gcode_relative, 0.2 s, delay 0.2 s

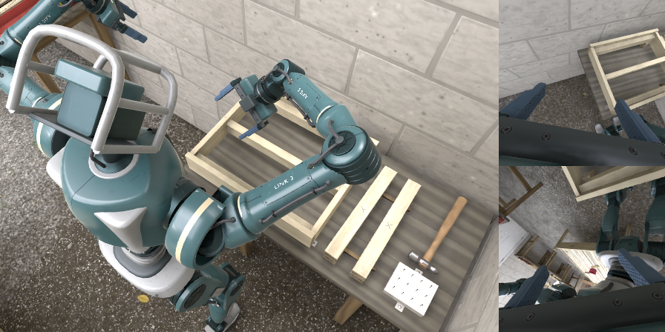R 345 -31 464, -41 56 -72, -24 -83 -51, 110. L 420 390 513, 51 -28 -81, -49 -87 -1, 110. Base. Camera -117 -489 1287, 38 34 -86, 61 -79 -5

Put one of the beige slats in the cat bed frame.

T1 G91 G1 X26.4 Y-56.1 Z6.4 A-5.2 B-7.6 C3.0 S110.0
